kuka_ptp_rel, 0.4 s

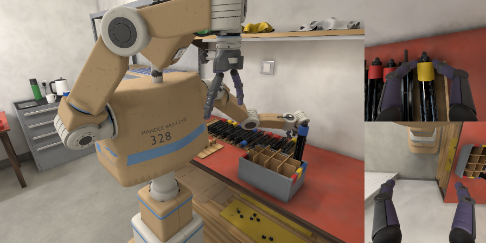R joints 154 -18 -138 56 70 96 -156, 282 34 1269, 0 0 -100, 0 100 0, 126, tips 0 -74 146, 0 74 147. L joints 17 45 26 52 16 -76 121, 239 831 843, -18 56 -81, 97 -1 -22, 26, tips 0 22 145, 0 -21 146. Torso joints 518. Base. Camera 589 -401 1447, -69 62 -39, 68 73 -4

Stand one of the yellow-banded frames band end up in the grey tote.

R: PTP_REL {A1 -0.07, A2 -0.01, A3 -0.01, A4 -0.06, A5 -0.03, A6 0.03, A7 -0.03}
L: PTP_REL {A1 -4.70, A2 -4.02, A3 13.95, A4 13.25, A5 -0.93, A6 -2.32, A7 -4.73}
L: GRIP(12.3)
L: SET_thumb({thumb_x 0.0, thumb_y 4.9, thumb_z 2.5})
L: SET_index({index_x 0.0, index_y -7.2, index_z 4.5})
